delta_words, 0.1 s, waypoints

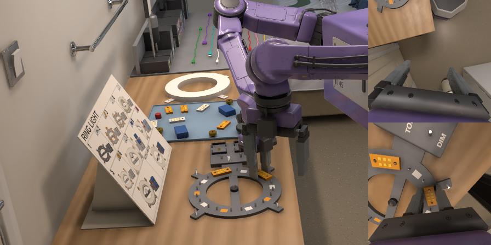R 112 848 1490, 0 100 0, 83 0 56, 33. L 113 587 1054, 0 100 0, 88 0 -48, 94. Base. Camera 868, -5 41 91, 99 12 0

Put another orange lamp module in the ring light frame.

R up 6 ccw 1 open 1 L right 0 cw 1 B500500500
